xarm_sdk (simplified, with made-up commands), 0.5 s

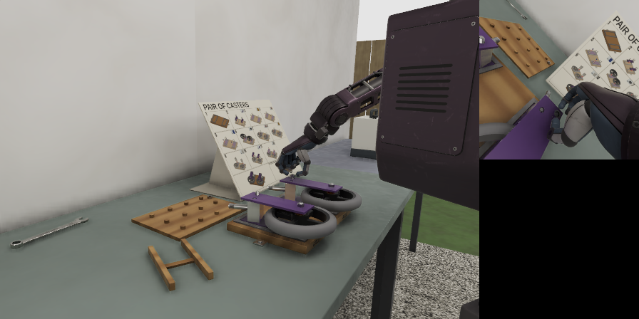R 500 -50 79, -1 -1 -100, 81 59 -1, 11, tips 15 23 90, 15 56 92, 5 37 62, -9 34 54, -18 32 49. Base. Camera -223 436 307, 89 -41 -21, -41 -91 1
arm.set_servo_cartesian([500.4, -50.3, 79.1, -179.3, 0.1, 126.4])
arm.set_gripper_position(115)
arm.move_thumb(14.5, 22.9, 90.3)
arm.move_index(14.8, 56.1, 91.8)
arm.move_middle(5.3, 36.9, 62.0)
arm.move_ring(-8.6, 34.2, 54.5)
arm.move_little(-17.7, 32.4, 48.6)
base.move(0.0, 0.0, 0.0)

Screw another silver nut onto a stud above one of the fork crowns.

arm.set_servo_cartesian([501.6, -49.0, 79.2, -179.7, -0.1, 157.3])
arm.set_gripper_position(114)
arm.move_thumb(14.6, 22.6, 90.2)
arm.move_index(14.8, 56.1, 91.7)
arm.move_middle(5.3, 37.0, 62.5)
arm.move_ring(-8.7, 34.3, 55.0)
arm.move_little(-17.6, 32.2, 49.4)
base.move(-0.1, -0.1, 0.0)
